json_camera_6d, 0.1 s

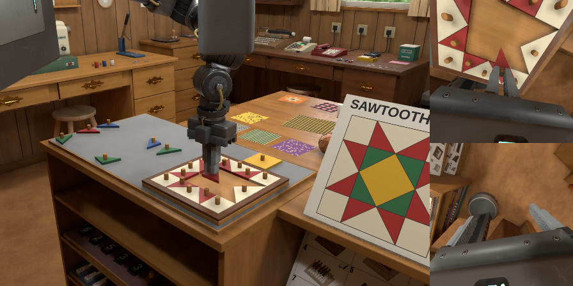R 3 -68 212, 0 93 37, 3 37 -93, 110. L -8 59 994, -1 93 37, 81 22 -54, 11. Base. Camera 1318, 0 -93 -37
{"right": {"position": [0.003, -0.068, 0.212], "rotation": [1.000, -0.006, 0.025, 0.025, 0.371, -0.928], "gripper": 0.110}, "left": {"position": [-0.008, 0.059, 0.994], "rotation": [0.583, -0.296, 0.756, 0.812, 0.225, -0.539], "gripper": 0.011}, "base": [0.000, 0.000, 0.000]}

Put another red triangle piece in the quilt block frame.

{"right": {"position": [0.003, -0.068, 0.212], "rotation": [1.000, -0.006, 0.025, 0.026, 0.372, -0.928], "gripper": 0.110}, "left": {"position": [0.023, 0.075, 0.981], "rotation": [0.583, -0.299, 0.755, 0.812, 0.220, -0.540], "gripper": 0.000}, "base": [0.000, 0.000, 0.000]}
